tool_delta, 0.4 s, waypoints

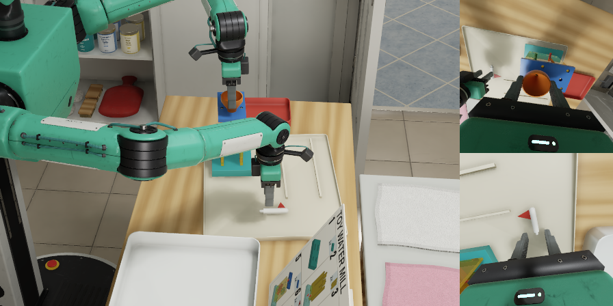R 88 1271 1476, 0 100 0, 2 0 -100, 35. L -5 1105 1680, 1 100 0, -2 0 100, 55. Base. Camera 2187, -1 61 79, 100 1 0

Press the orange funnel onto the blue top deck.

R499500500500501500500 L500501497500501500488 B500499500
